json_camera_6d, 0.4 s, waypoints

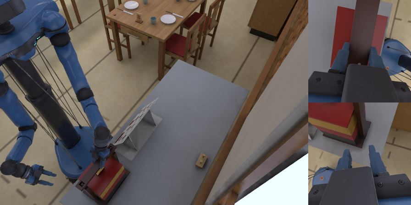R -562 426 1219, 71 46 54, -9 81 -58, 39. L -309 337 1228, -22 81 54, -84 -44 32, 43. Base. Camera 1531, 0 -58 -82
{"right": {"position": [-0.562, 0.426, 1.219], "rotation": [0.703, -0.356, -0.616, -0.094, 0.812, -0.576], "gripper": 0.039}, "left": {"position": [-0.309, 0.337, 1.228], "rotation": [-0.497, 0.382, -0.779, -0.839, -0.442, 0.318], "gripper": 0.043}, "base": [0.000, 0.000, 0.000]}

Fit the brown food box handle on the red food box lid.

{"right": {"position": [-0.562, 0.426, 1.219], "rotation": [0.703, -0.357, -0.616, -0.093, 0.812, -0.576], "gripper": 0.039}, "left": {"position": [-0.309, 0.341, 1.235], "rotation": [-0.496, 0.382, -0.780, -0.839, -0.441, 0.318], "gripper": 0.034}, "base": [0.000, 0.000, 0.000]}
